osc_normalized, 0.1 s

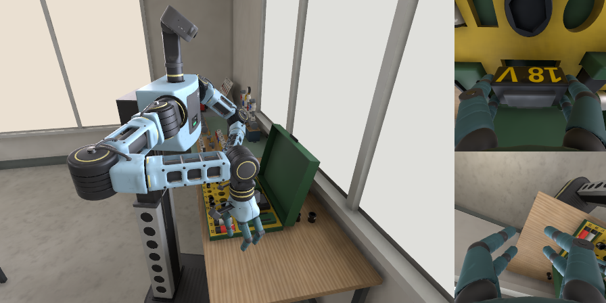R 329 -426 316, 3 -1 -100, -64 77 -2, 43, tips 19 -30 131, 19 29 131, -19 29 131, -19 -30 131. L 317 59 72, 35 11 -93, -30 95 0, 107, tips 19 60 132, 19 -63 132, -19 -58 132, -19 57 132. Base. Camera 346 -912 812, -10 89 -45, 99 11 -1

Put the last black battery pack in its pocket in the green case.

[0.000, 0.000, 0.000, 0.000, 0.000, 0.000, 0.23, 0.000, 0.000, 0.000, 0.000, 0.000, 0.000, 0.000, 0.000, 0.000, 0.000, 0.000, 0.000, 0.000, 0.000, 0.000, 0.000, 0.000, 0.000, -0.65, 0.000, 0.000, 0.000, 0.000, 0.000, 0.000, 0.000, 0.000, 0.000, 0.000, 0.000, 0.000, 0.000, 0.000, 0.000]
